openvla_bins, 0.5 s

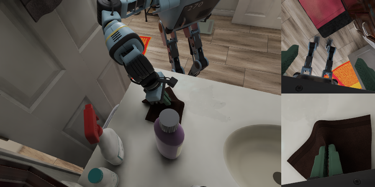R 109 31 656, 53 54 65, -20 83 -52, 5. L 440 -394 616, 13 54 83, -92 38 -10, 110. Camera 620, -13 -54 -83

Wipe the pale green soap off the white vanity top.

205 125 117 128 128 128 14 128 128 128 128 128 128 255
